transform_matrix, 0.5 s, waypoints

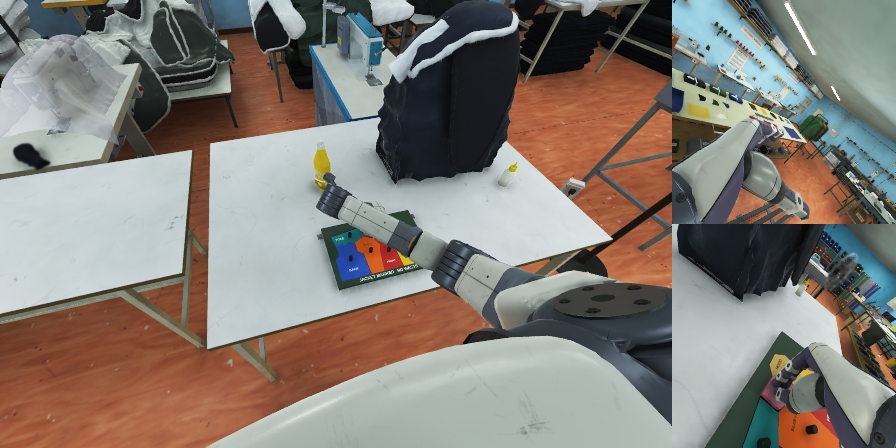R 551 -331 42, 5 -11 -99, -7 -99 10, 0, tips 15 39 124, 24 50 125, 6 57 125, -11 43 56, -22 41 51. L 211 649 634, 31 94 -15, 94 -33 -12, 96, tips 15 12 123, 21 -106 124, 4 -106 125, -13 -107 122, -28 -104 102. Head -24 52. Camera 119 -30 710, 56 -25 -79, -40 -92 0
right matrix: 0.996 -0.070 0.051 0.551 -0.064 -0.992 -0.106 -0.331 0.058 0.103 -0.993 0.042; gripper: 0.000; thumb: 0.015 0.039 0.124; index: 0.024 0.050 0.125; middle: 0.006 0.057 0.125; ring: -0.011 0.043 0.056; little: -0.022 0.041 0.051
left matrix: 0.164 0.936 0.312 0.211 0.103 -0.330 0.938 0.649 0.981 -0.122 -0.150 0.634; gripper: 0.096; thumb: 0.015 0.012 0.123; index: 0.021 -0.106 0.124; middle: 0.004 -0.106 0.125; ring: -0.013 -0.107 0.122; little: -0.028 -0.104 0.102
head: -0.410 0.908

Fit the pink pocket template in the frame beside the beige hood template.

right matrix: 0.996 -0.070 0.052 0.548 -0.065 -0.992 -0.106 -0.327 0.059 0.103 -0.993 0.038; thumb: 0.015 0.046 0.121; index: 0.023 0.049 0.125; middle: 0.005 0.049 0.120; ring: -0.011 0.043 0.055
left matrix: 0.164 0.936 0.311 0.211 0.103 -0.330 0.939 0.649 0.981 -0.122 -0.150 0.635
head: -0.409 0.908
